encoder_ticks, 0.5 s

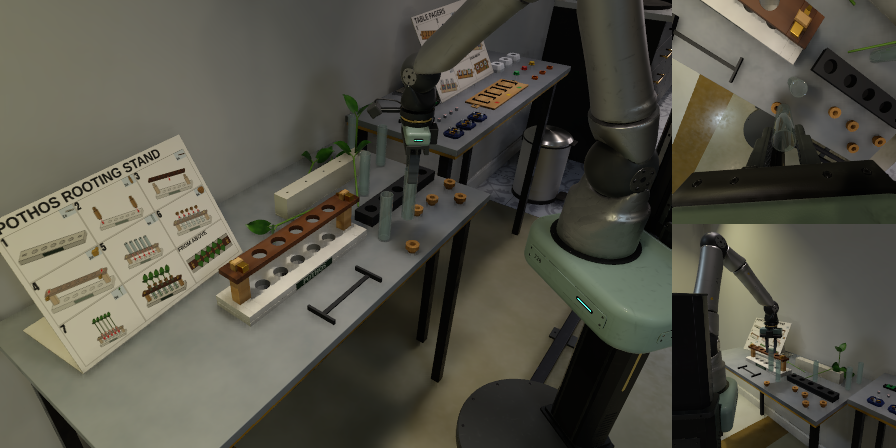R joints 1 18 -48 127 19 42 137, 318 -262 977, -1 -1 -100, -31 -95 1, 29. Torso joints 538. Camera 762 638 1523, -24 -79 -57, -96 29 0
2056,2254,1505,3493,2266,2529,3603,29,538

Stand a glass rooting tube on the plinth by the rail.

1994,2317,1576,3328,2272,2630,3618,0,538
